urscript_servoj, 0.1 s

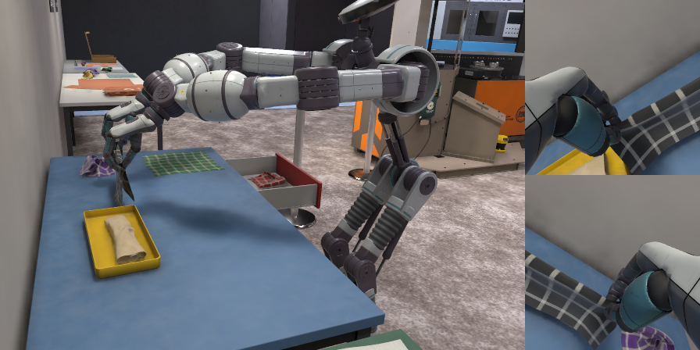R joints 119 29 -103 73 55 -50 62, 999 -123 1002, 18 -1 -98, 98 0 18, 0, tips 21 51 151, 28 68 154, 5 64 152. L joints 118 26 -102 71 54 -52 63, 1004 97 997, 17 1 -98, -98 -1 -17, 0, tips 24 -54 151, 31 -72 154, 6 -68 152. Torso joints 453. Base. Camera 1093 1460 1433, -36 -88 -33, -93 36 4
servoj([2.0849, 0.5062, -1.8045, 1.2755, 0.9577, -0.8748, 1.0798]) # right
rq_move(255) # right
set_thumb([0.021, 0.051, 0.151]) # right
set_index([0.028, 0.068, 0.154]) # right
set_middle([0.005, 0.064, 0.152]) # right
servoj([2.0643, 0.4585, -1.7799, 1.2400, 0.9451, -0.9014, 1.0925]) # left
rq_move(255) # left
set_thumb([0.024, -0.054, 0.151]) # left
set_index([0.031, -0.072, 0.154]) # left
set_middle([0.006, -0.068, 0.152]) # left
set_torso([0.453])
set_base([0.000, 0.000, 0.0000])

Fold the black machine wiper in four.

servoj([2.1017, 0.5402, -1.8085, 1.3548, 0.8974, -0.8896, 1.1429]) # right
set_thumb([0.025, 0.077, 0.140]) # right
set_index([0.029, 0.049, 0.146]) # right
set_middle([0.006, 0.058, 0.149]) # right
servoj([2.0901, 0.4931, -1.7986, 1.3253, 0.8925, -0.9126, 1.1664]) # left
set_thumb([0.025, -0.076, 0.141]) # left
set_index([0.029, -0.052, 0.146]) # left
set_middle([0.006, -0.063, 0.150]) # left
set_torso([0.451])
set_base([0.000, 0.000, -0.0001])
